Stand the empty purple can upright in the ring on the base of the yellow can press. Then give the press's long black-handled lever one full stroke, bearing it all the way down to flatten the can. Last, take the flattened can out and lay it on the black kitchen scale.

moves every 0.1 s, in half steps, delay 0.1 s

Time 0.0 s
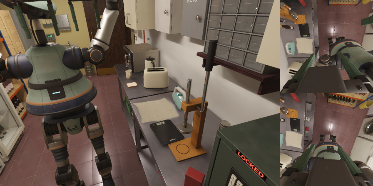C528 R416517396500600500406500466080e351486404 L447516432500600501406500466080e470491489

hold
R500504500 L500504500
R500512500e500512500 L500512500e500512500
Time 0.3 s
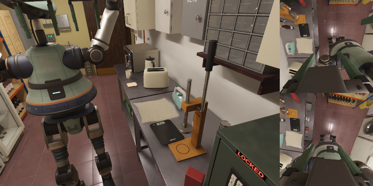C528 R416517396500600500406500466080e351486404 L446516432500600501406500466080e470491489

R500524500e501528501 L500526500e500528500
R500538500e501540501 L500538500e500540500
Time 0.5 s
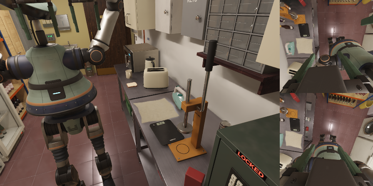C528 R416520396500600500406500466080e351489404 L446519432500600501406500466080e470494489

R500548500e497542497 L500546500e501544501
R500554500e494542497 L500552500e503546503
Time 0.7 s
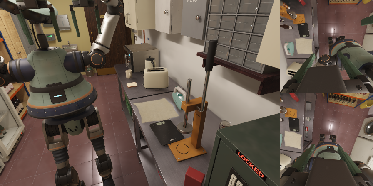C528 R416525396500600500406500466080e351494404 L446524432500600501406501466080e470499489

R500550500e496542499 L500550500e503544503
R500544500e499542499 L500546500e501544501
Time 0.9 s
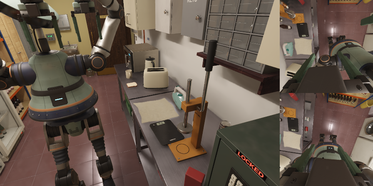C528 R416531396500600500406500466080e350498404 L446530432500600501406501466080e471504490

R500540500e500540500 L500540500e500540500
R500538500e501540501 L500536500e499540499
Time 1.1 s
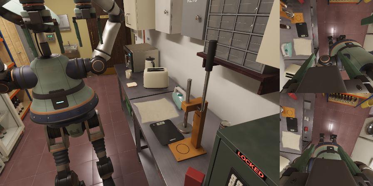C528 R416535396500600500406500466080e350502404 L446535432500600501406500466080e471508490

R500538500e501542501 L500538500e499540499
R500540500e501542499 L500540500e500542500
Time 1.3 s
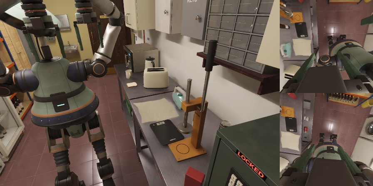C528 R416539396500600500406500466080e350507404 L446539432500600501406500466080e470512490

R500540500e500542500 L500540500e500540500
R500542500e500542500 L500542500e500542500
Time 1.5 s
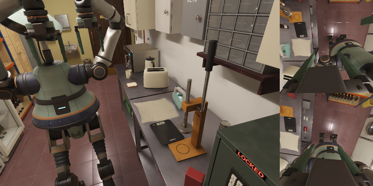C528 R416544396500600500406500466080e350511404 L446543432500600501406500466080e470517490

R500542500e500542500 L500542500e500542500
R500540500e500542500 L500542500e500542500
